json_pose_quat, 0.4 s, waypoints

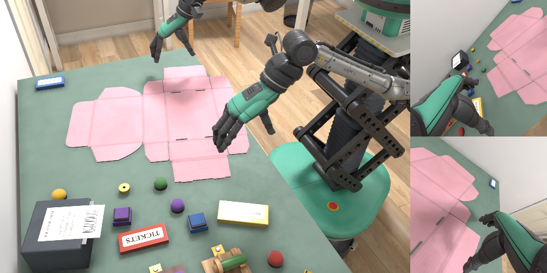R 605 -214 873, -10 2 -99, 97 -23 -11, 96, tips 15 -12 123, 21 106 124, 4 106 125, -13 107 122, -28 104 102. L 594 278 942, -7 8 -99, -98 16 8, 96, tips 15 12 123, 21 -106 124, 4 -106 125, -13 -107 122, -28 -104 102. Base. Camera 886 799 1482, -26 -69 -68, -93 36 0
{"right": {"position": [0.605, -0.214, 0.873], "rotation": [0.042, -0.784, -0.619, 0.034], "gripper": 0.096, "thumb": [0.015, -0.012, 0.123], "index": [0.021, 0.106, 0.124], "middle": [0.004, 0.106, 0.125], "ring": [-0.013, 0.107, 0.122], "little": [-0.028, 0.104, 0.102]}, "left": {"position": [0.594, 0.278, 0.942], "rotation": [0.002, -0.646, 0.762, 0.054], "gripper": 0.096, "thumb": [0.015, 0.012, 0.123], "index": [0.021, -0.106, 0.124], "middle": [0.004, -0.106, 0.125], "ring": [-0.013, -0.107, 0.122], "little": [-0.028, -0.104, 0.102]}, "base": [0.000, 0.000, 0.000]}

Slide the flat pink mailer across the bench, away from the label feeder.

{"right": {"position": [0.606, -0.214, 0.861], "rotation": [0.042, -0.784, -0.619, 0.033]}, "left": {"position": [0.666, 0.217, 0.920], "rotation": [0.004, -0.624, 0.779, 0.068]}}
